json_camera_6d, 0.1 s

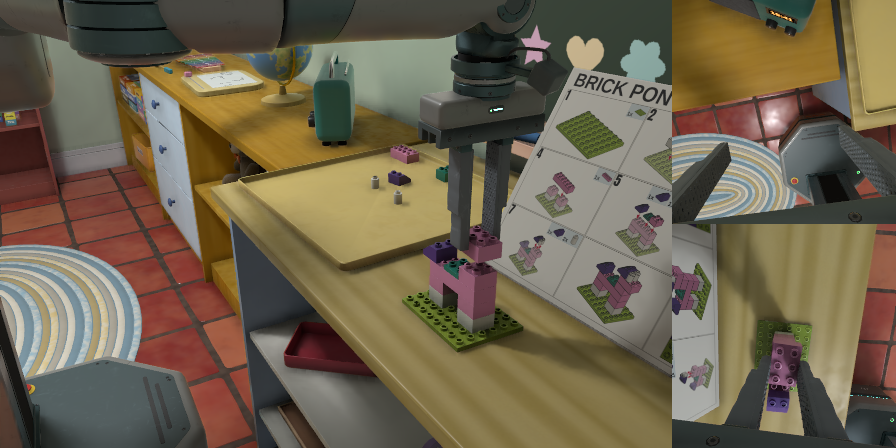R 161 12 731, 4 91 42, -93 19 -33, 30. L -247 -458 1358, 4 91 41, 41 36 -84, 128. Base. Camera 442, -5 -91 -41
{"right": {"position": [0.161, 0.012, 0.731], "rotation": [0.376, 0.372, -0.849, -0.926, 0.190, -0.327], "gripper": 0.030}, "left": {"position": [-0.247, -0.458, 1.358], "rotation": [0.911, -0.203, 0.359, 0.410, 0.356, -0.840], "gripper": 0.128}, "base": [0.000, 0.000, 0.000]}

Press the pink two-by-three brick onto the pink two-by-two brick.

{"right": {"position": [0.167, 0.028, 0.732], "rotation": [0.415, 0.350, -0.840, -0.908, 0.210, -0.362], "gripper": 0.000}, "left": {"position": [-0.247, -0.458, 1.358], "rotation": [0.911, -0.203, 0.359, 0.410, 0.355, -0.840], "gripper": 0.128}, "base": [0.000, 0.000, 0.000]}
